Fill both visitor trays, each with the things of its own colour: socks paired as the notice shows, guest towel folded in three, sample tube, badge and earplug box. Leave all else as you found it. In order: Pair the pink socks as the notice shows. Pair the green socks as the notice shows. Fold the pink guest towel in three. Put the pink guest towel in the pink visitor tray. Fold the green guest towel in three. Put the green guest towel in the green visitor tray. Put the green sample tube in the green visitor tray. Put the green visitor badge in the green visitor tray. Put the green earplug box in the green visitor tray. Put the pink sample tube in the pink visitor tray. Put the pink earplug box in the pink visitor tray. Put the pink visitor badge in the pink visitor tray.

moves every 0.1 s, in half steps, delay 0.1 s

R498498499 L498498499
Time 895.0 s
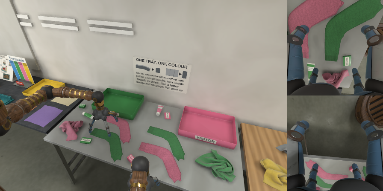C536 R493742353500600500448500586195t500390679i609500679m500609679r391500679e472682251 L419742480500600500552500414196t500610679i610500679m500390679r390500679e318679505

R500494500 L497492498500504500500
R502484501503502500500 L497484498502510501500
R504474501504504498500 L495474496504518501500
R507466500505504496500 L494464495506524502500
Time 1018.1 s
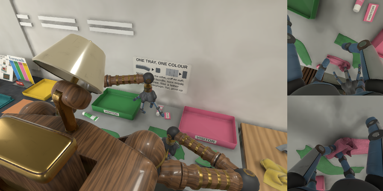C536 R536765431492599515452483586004t500491679i620500675m500515680r379500675e604681339 L505719502500600500565500576062t500541679i646500658m500459679r355500658e401655491

R485474511489486492500t500516490
R482478512489486492500
R481480513487486491500r503500501
R479482512487484491500
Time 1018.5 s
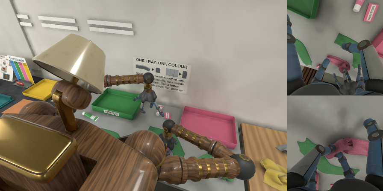C536 R533760433497600506442494581004t500490680i616500677m499514679r382500676e605674353 L505719502500600500565500576062t500541679i646500658m500459679r355500658e402655491

R479482512489482492500
R479484512490482490500
R479486512491482489500
R476490512491482489500
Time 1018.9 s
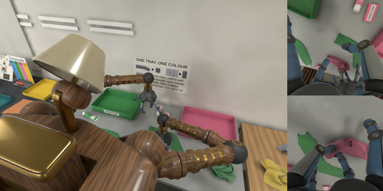C536 R529756436504600497432505573004t500490680i615500677m499514679r384500677e602669369 L505719502500600500565500576062t500541679i646500658m500459679r355500658e402655491

R475492511489482487500
R476494510489482487500e472478573
R475496511491482489500
R473498510491482489500
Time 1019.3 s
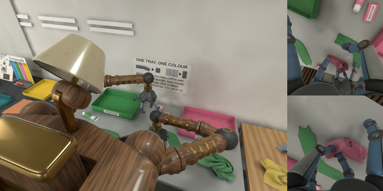C536 R525755439514599490423517562004t500490680i615500677m498513679r384500677e597665384 L505719502500600500565500576062t500541679i646500658m500459679r355500658e402655491

R473500510491482489500
R473502510492482487500
R473504510492482487500
R471506509495482486500
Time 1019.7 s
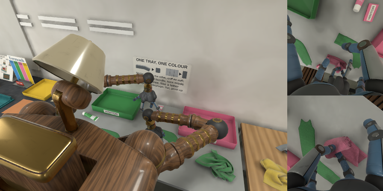C536 R520755441524596486417528549004t500490680i615500677m498513679r384500677e589663398 L505719502500600500565500576062t500541679i646500658m500459679r355500658e402655491

R473508507495482486500
R473512507493482485500
R474514508493482485500
R475516507495482486500
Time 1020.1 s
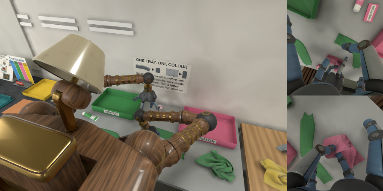C536 R515757443536592486415538535003t500489680i615500677m497513679r384500677e580663411 L505719502500600500565500576062t500541679i646500658m500459679r355500658e402655491

R479516505497484488500e453498545
R482516502497486488500e455494542
R483512503497488490500e459488537
R489510502497492493500e470482528
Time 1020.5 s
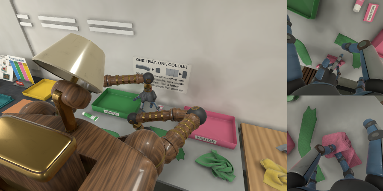C536 R511761445546588487415548523003t500489680i615500677m497512679r384500677e570662421 L505719502500600500565500576062t500541679i646500658m500459679r355500658e402655491

R492506501499494494500e474482523
hold
hold
L500498497
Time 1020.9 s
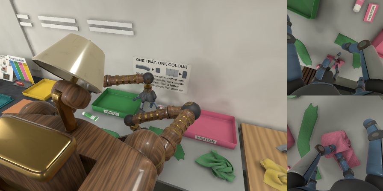C536 R509763446551586489416552518003t500489680i615500677m496512679r384500677e564659426 L505719502500600500565500576062t500541679i646500658m500459679r355500658e402655491

hold
hold
hold
R500502497t500514491i503500499m504482489r497500499
R501504498t500504495i514500493m504493494r486500492
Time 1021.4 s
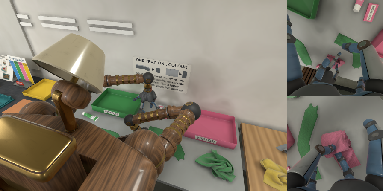C536 R509763445550586489416552518003t500489680i615500677m496512679r384500677e564659426 L505719502500600500565500576062t500541679i646500658m500459679r355500658e402655491

R501504498t500492498i526500484m504506499r479500487
R501502498t500489499i522500486m503511501r475500484
Rt500488500i516500489m503512502r481500487
R500500497i510500492r489500491
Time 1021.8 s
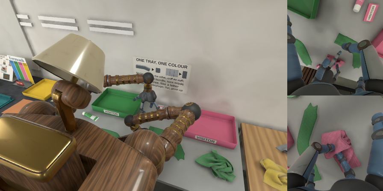C536 R509764445550586489416552518013t500483678i636500665m499516677r365500666e564660426 L505719502500600500565500576062t500541679i646500658m500459679r355500658e402655491

Rt500498500m500503500
Rr497500497
Rm500498499r496500497
Rt500504498i500500499m500493497r497500497
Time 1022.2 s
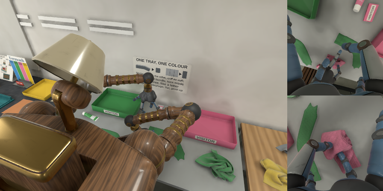C536 R510764445550586489416552518028t500476679i644500659m500524679r359500662e564660426 L505719502500600500565500576062t500541679i646500658m500459679r355500658e402655491

Rt500508496i496500503m500487494r502500502
Rt500509495i492500506m500486493r508500506
Rt500506497i493500506
Rt500502499i495500504m500496498r508500506
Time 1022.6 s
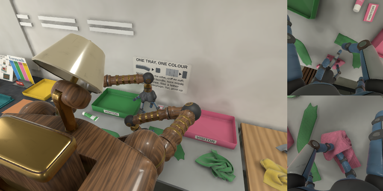C536 R510764445550586489416552518011t500483675i637500666m500514674r358500661e564660426 L505719502500600500565500576062t500541679i646500658m500459679r355500658e402655491

Rt500500501i498500502m500500501r508500506
Rt500499501i497500502m500501501r508500505
R498498499t500499501i498500501m500502501r507500504
R493494500t500496501i504500497m500506502r499500499
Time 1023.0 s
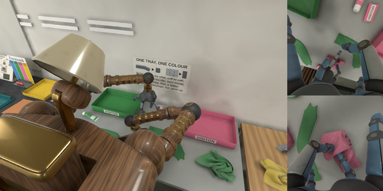C536 R510764445550586489416552518011t500483676i630500670m500513675r368500669e564660426 L505719502500600500565500576062t500541679i646500658m500459679r355500658e402655491

R486490502500500503500t500489502m500513503r488500492
R480486503t500485502i515500488m500518503r483500488
R478480504502502504500i513500490r486500489
R476474505503504512500
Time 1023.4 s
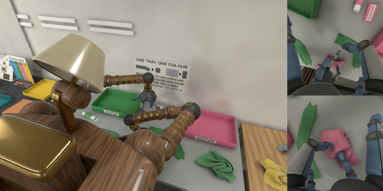C536 R507762446549586489416551518032t500473678i631500669m500524677r361500664e563659427 L505719502500600500565500576062t500541679i646500658m500459679r355500658e402655491

R485470504506506519500m500504501e536484474
R498466499506506522500i505500496r497500497
R512466494507506525500i505500496
R520470492507508527500i505500496
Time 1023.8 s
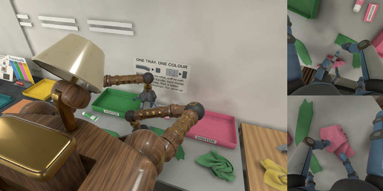C536 R504756447538592491411539523047t500466679i640500663m500533679r357500660e569656422 L505719502500600500565500576062t500541679i646500658m500459679r355500658e402655491

R523472492508508526500i505500496
R527476490508510526500
R528484488508510526500
R532492486508510526500e566512402
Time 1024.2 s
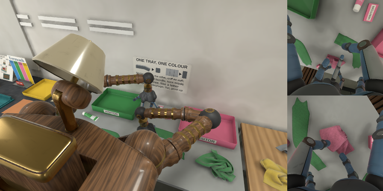C536 R508750445518598495407519531047t500466679i645500659m500533679r356500660e586655405 L505719502500600500565500576062t500541679i646500658m500459679r355500658e402655491

R533496485508510526500i502500498
R535500486508510523500
R535504483509510521500
R535504483509510521500
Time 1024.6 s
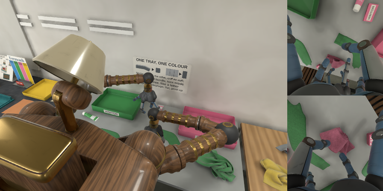C536 R515749443499600501408499539047t500466679i644500659m500533679r356500660e598659382 L505719502500600500565500576062t500541679i646500658m500459679r355500658e402655491

R535504483508510520500i503500497
R531504485507508517500
R524504488507506515500
R517502490505506511500
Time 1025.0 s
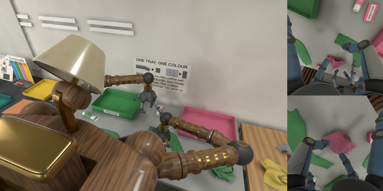C536 R523750440484598508412482544047t500466679i644500660m500533679r356500660e605665360 L505719502500600500565500576062t500541679i646500658m500459679r355500658e401655491

R512500494504506508500e504506464
R507500497e502500484
hold
hold
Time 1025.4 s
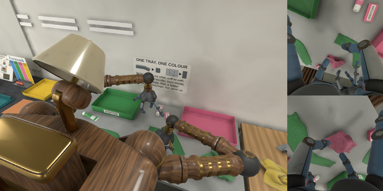C536 R526751439478597512415475547047t500466679i644500660m500533679r356500660e606667351 L505719502500600500565500576062t500541679i646500658m500459679r355500658e401655491

hold
R493500500502498504500t500497500m500503500
R490502500504498508500t500492500m500508500
R484506501505496511500m500508500
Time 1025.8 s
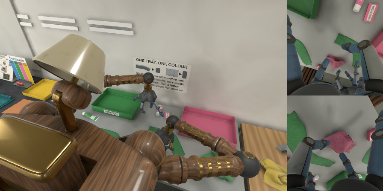C536 R525751439476596512415473546050t500465679i644500660m500535679r356500660e606668350 L505719502500600500565500576062t500541679i646500658m500459679r355500658e402655491

R480510503508496513500
R479510505508496516500
R478510506508496516500
R478512506509496514500
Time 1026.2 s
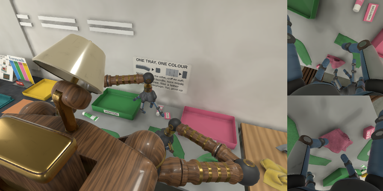C536 R521753440466592516417462542063t500459679i644500660m500541679r356500660e605675345 L505719502500600500565500576062t500541679i646500658m500459679r355500658e402655491

R478514504508496513500
R479514505505496511500
R482516504504498508500
R482518504503500507500
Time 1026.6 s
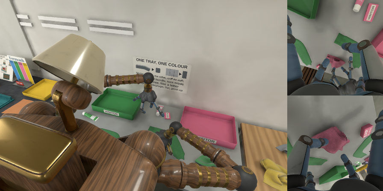C536 R516757442457588520420453537063t500458679i644500660m500542679r356500660e604682341 L505719502500600500565500576062t500541679i646500658m500459679r355500658e401655491

R483520503502500504500
R486518502
R489514502
R492510501
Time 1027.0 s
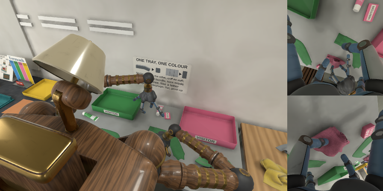C536 R513761443455587521421450536063t500459679i644500660m500542679r356500660e602687341 L505719502500600500565500576062t500541679i646500658m500459679r355500658e402655491

R493506500
hold
R496500499
hold
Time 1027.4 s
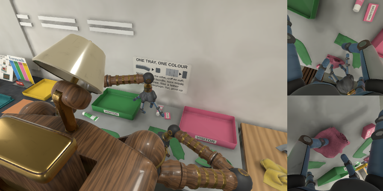C536 R513762443455587521421450536063t500459678i644500660m500542679r356500660e602689342 L505719502500600500565500576062t500541679i646500658m500459679r355500658e402655491

hold
Rt500499501
Rt500502501i502500498m500497500r498500498
R498500499t500504500m500495500
R497502500t500506500m500495500
R496504499t500506500i503500497m500495500r497500497
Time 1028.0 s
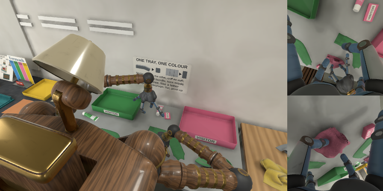C536 R513763443455587521421450536057t500461679i643500661m500539679r357500661e602689342 L505719502500600500565500576062t500541679i646500658m500459679r354500658e402655491

Rt500505500m500495500
R496502499t500505500m500495500
R497502500t500505500m500495500
R497502500t500505500m500495500
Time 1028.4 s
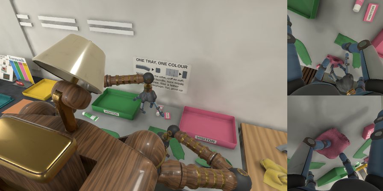C536 R512764443455587521421450536045t500468679i642500661m500533679r358500661e602689343 L505719502500600500565500576062t500541679i646500658m500459679r355500658e402655491

R496502499t500505500m500495500
R496504499t500505500m500494500
Rt500505500m500494500
R497502500t500505500m500494500
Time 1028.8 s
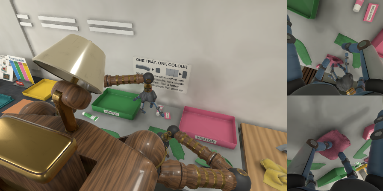C536 R512765443455587521421450536033t500475679i642500661m500527679r358500661e601690343 L505719502500600500565500576062t500541679i646500658m500459679r355500658e402655491

R496502499t500505500m500494500
R496504499t500505500m500494499
Rt500505500m500494499
R497502500t500505500m500494499
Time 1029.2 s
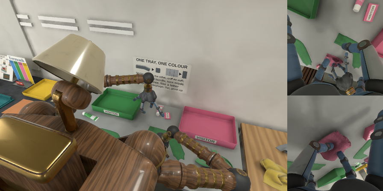C536 R512765444455587521421450536020t500481679i642500661m500521679r358500661e601691343 L505719502500600500565500576062t500541679i646500658m500459679r355500658e402655491

R497502500t500505500m500495500
R496502499t500505500m500495500
R496502499t500505500m500494500
Rt500505500m500494500
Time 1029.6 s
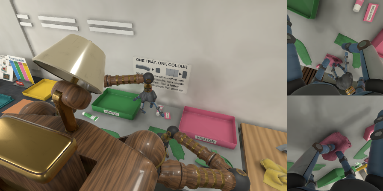C536 R511766444455587521421450536010t500486679i642500661m500517680r358500661e601691343 L505719502500600500565500576062t500541679i646500658m500459679r355500658e402655491

R498500499t500506500m500493499
Rt500506499m500492498
Rt500507499m500491499
Rt500507500m500492499
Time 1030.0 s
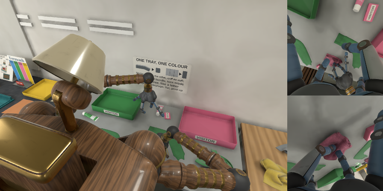C536 R511766444455587521421450536003t500490680i642500661m500514681r358500661e601691343 L505719502500600500565500576062t500541679i646500658m500459679r355500658e402655491

Rt500508496i503500497m500488494r497500497
Rt500514493i499500501m500480489r501500500
Rt500517491i495500504m500475486r505500504
Ri492500506r507500505
